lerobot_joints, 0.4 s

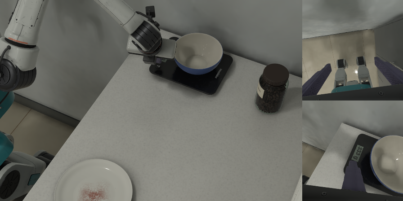R joints 141 2 112 116 75 68 57, 375 -492 55, 48 13 -87, 25 -97 0, 0. L joints 129 2 -91 77 128 -98 78, 369 -56 194, 0 0 -100, 0 -100 0, 128. Torso joints 290. Camera -523 -968 1177, 53 30 -79, 46 -89 -3
{"right_j1.pos": 141.2, "right_j2.pos": 2.0, "right_j3.pos": 111.5, "right_j4.pos": 116.4, "right_j5.pos": 75.3, "right_j6.pos": 68.0, "right_j7.pos": 57.3, "right_grip.pos": 0, "left_j1.pos": 128.8, "left_j2.pos": 1.6, "left_j3.pos": -91.2, "left_j4.pos": 77.3, "left_j5.pos": 128.1, "left_j6.pos": -98.0, "left_j7.pos": 78.1, "left_grip.pos": 100, "t1.pos": 290.1}

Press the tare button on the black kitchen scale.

{"right_j1.pos": 148.3, "right_j2.pos": -0.3, "right_j3.pos": 101.7, "right_j4.pos": 114.8, "right_j5.pos": 64.6, "right_j6.pos": 75.7, "right_j7.pos": 60.9, "right_grip.pos": 54, "left_j1.pos": 128.8, "left_j2.pos": 1.7, "left_j3.pos": -91.2, "left_j4.pos": 77.6, "left_j5.pos": 128.1, "left_j6.pos": -97.8, "left_j7.pos": 78.2, "left_grip.pos": 100, "t1.pos": 291.4}
